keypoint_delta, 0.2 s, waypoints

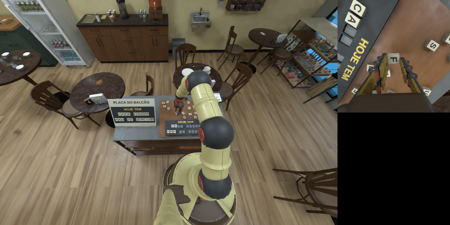R 94 990 588, 0 100 1, -61 -1 79, 30. Base. Head -2 59. Camera 1068, 0 86 51, 100 0 0

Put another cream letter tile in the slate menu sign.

R504494453490499498512500501 B500500500 E499500
